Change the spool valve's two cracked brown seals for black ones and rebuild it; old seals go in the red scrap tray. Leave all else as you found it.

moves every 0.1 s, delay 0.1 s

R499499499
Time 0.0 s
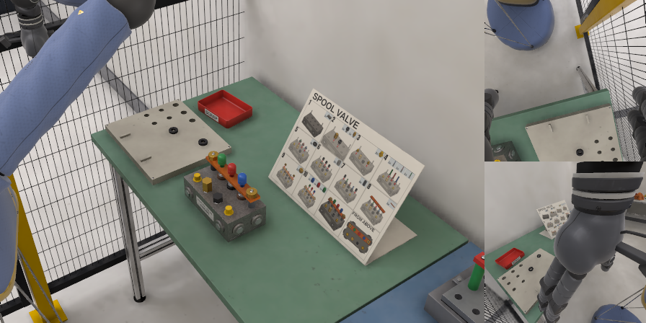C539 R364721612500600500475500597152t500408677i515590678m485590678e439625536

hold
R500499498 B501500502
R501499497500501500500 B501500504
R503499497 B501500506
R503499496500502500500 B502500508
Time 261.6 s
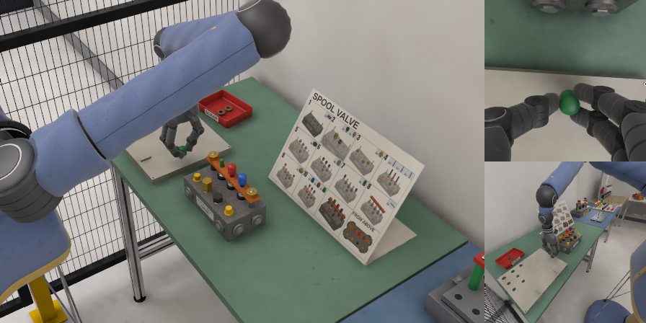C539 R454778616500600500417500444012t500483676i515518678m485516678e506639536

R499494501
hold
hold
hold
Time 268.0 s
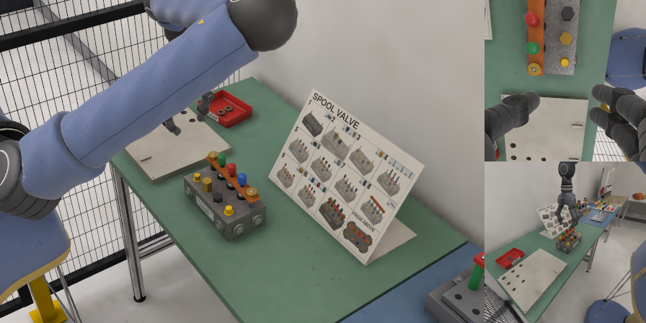C539 R461732584501600500417500444060t500458677i515540678m485540678e504611491

R498499501
hold
hold
hold
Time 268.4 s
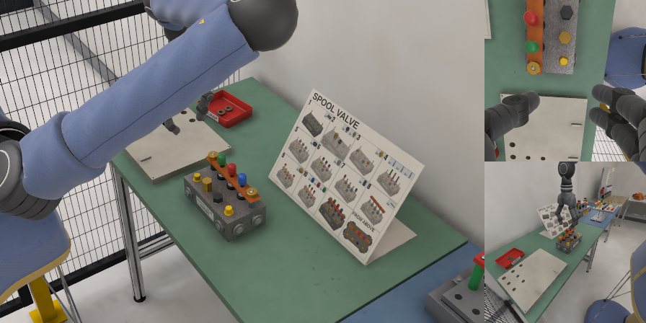C539 R461732585500600500417500444060t500458677i515540678m485540678e504611491

hold
hold
hold
hold
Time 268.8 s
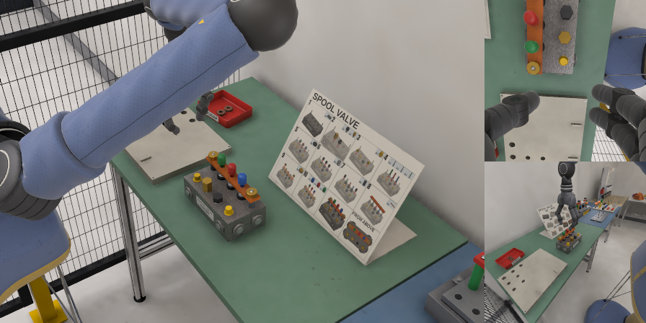C539 R461732585500600500417500444060t500458677i515540678m485540678e504611491

hold
hold
hold
hold
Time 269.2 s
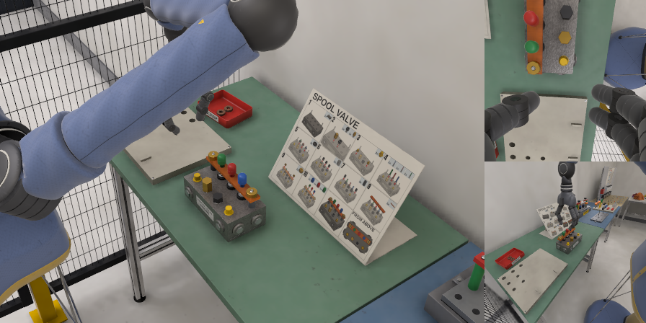C539 R461732585500600500417500444060t500458677i515540678m485540678e504611491

done
